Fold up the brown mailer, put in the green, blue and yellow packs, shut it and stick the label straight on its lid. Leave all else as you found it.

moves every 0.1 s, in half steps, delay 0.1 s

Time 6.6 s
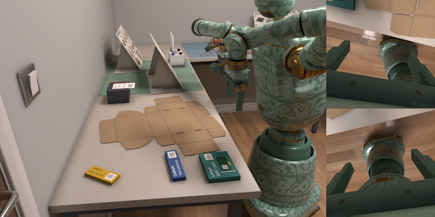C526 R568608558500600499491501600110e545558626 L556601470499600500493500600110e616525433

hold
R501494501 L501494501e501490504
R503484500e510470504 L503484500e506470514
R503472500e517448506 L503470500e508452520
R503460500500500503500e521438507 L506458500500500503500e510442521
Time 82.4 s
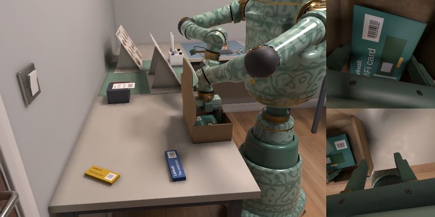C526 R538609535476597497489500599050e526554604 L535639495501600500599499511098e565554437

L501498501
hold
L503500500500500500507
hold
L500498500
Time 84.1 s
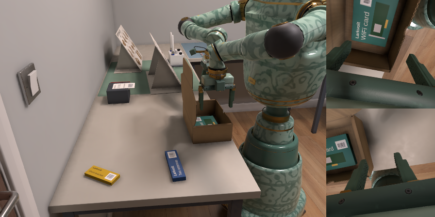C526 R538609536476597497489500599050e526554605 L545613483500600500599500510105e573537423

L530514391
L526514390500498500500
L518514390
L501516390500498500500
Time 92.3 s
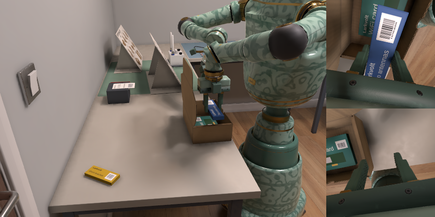C526 R538609535476597497489500599050e525554604 L539613484500600499599500511041e574537422

L491504568
L497500525500502500500
hold
hold
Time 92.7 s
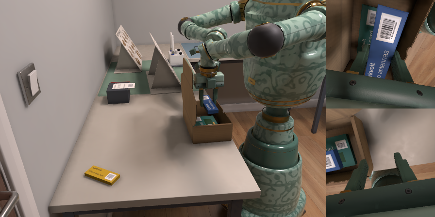C526 R538609535476597497489500599050e525554604 L537614496501600499599499510041e565538433

L501500499501500501500
hold
L496514499
L489542500500502500500
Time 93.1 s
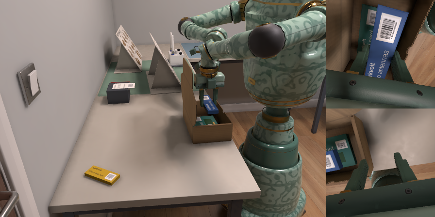C526 R538609536476597497489500599050e525554604 L537615495500600500599500510041e565538432

L487560501
L493562501
L499554501
L501546501
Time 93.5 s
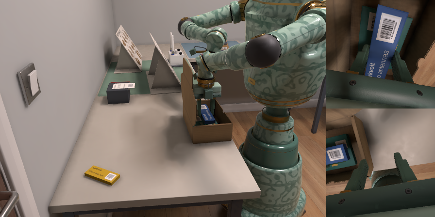C526 R538609536476597497489500599050e525554604 L535627496501600500600499509041e564545434

L500534500
L501526499
L500516500
L501508501
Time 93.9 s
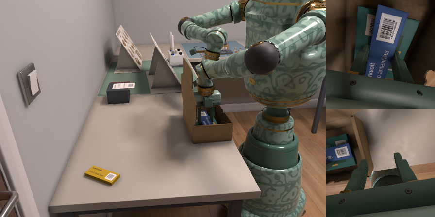C526 R538609535476597497489500599050e525554604 L535634495500600500600500510041e565552436

hold
hold
hold
L501498499500500500515
hold
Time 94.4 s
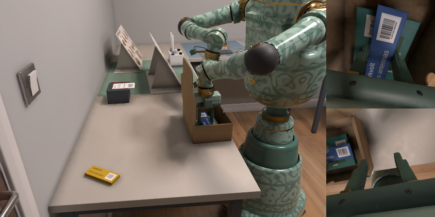C526 R538609535476597497489500599050e525554604 L535635496500600500600500510041e565552436

L500498500
hold
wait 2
L503474500
L504430501
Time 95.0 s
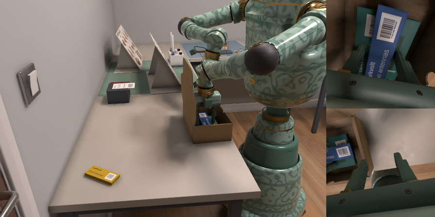C526 R538609536476597497489500599050e525554604 L535634496500600500600500510056e565552436

L516400499
L535398493
L547422468
L544460431
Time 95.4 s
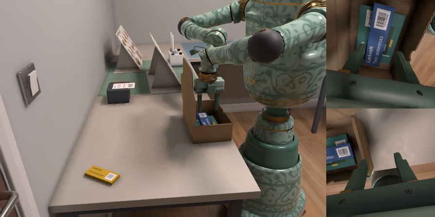C526 R538609536476597497489500599050e525554604 L540615495499600500600501509056e568537429

L539490403
L536502391
L536504391
L536504391
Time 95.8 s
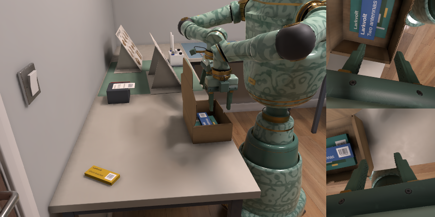C526 R538609535476597497489500599050e525554604 L547612477500600500600500509056e580536417

L535504393
L533504391
L535504393
L533504394
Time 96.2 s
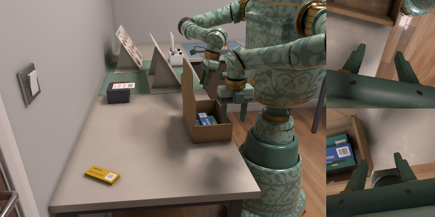C526 R538609535476597497489500599050e525554604 L554613454500600500600500509056e603537405

L532504393
L532504393
L533504391
L533504394500500500500
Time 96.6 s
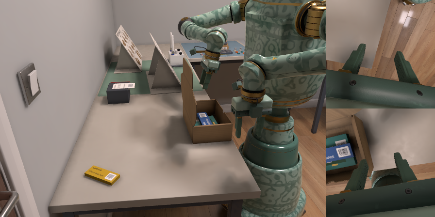C526 R538609535476597497489500599050e525554604 L562614428500600500600500509056e627537400

L533504391
L532504393
L527504417
L513502459
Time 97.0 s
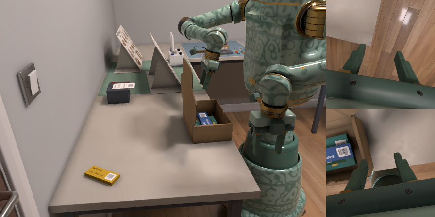C526 R538609535476597497489500599050e525554604 L568615408500600501600500509056e636536401

hold
L499498501
hold
B500501498
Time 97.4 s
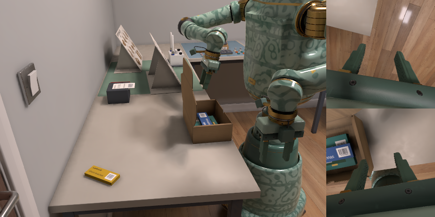C526 R538609536476597497489500599050e525554604 L570615403500600500600500509056e638536401

B499503491
B498507482
B498511472
B497514463
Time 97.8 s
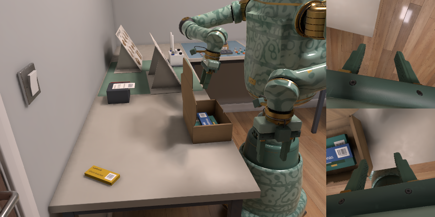C526 R539609537476597498493500600050e530554607 L566615404500600500600500506056e633536398

B496517454
B496521446
B496524438
B495526432
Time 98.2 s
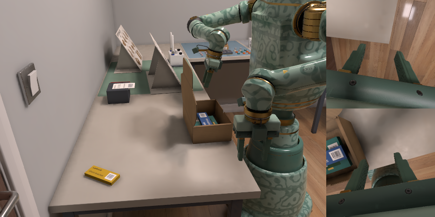C526 R542609542476597501505500600050e540554612 L553615406500600500600500494056e620536393

B495528427
B495530423
B494531419
B494531418
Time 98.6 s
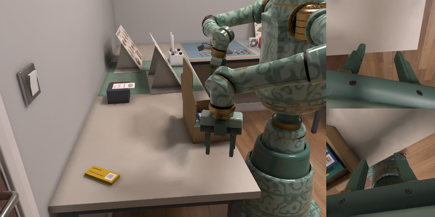C526 R549609550477597507529500596050e567554619 L527615415500600500595500470056e585536387

B495532417
B495532416
B495531419
B495530422
